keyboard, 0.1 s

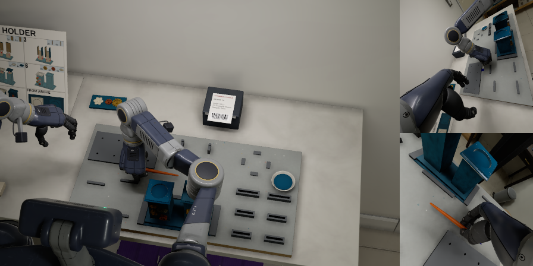R -201 1564 992, 3 95 31, -9 31 -94, 3, tips 17 37 124, 24 56 127, 6 54 124, -10 42 57, -20 38 53. L -426 1400 992, 0 100 1, -91 0 -42, 60, tips 14 -9 124, 24 -84 125, 6 -84 125, -10 -40 66, -21 -39 60. Base. Camera 1621, -1 81 58, 100 2 0

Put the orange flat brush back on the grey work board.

R> f3 x3 L> x1
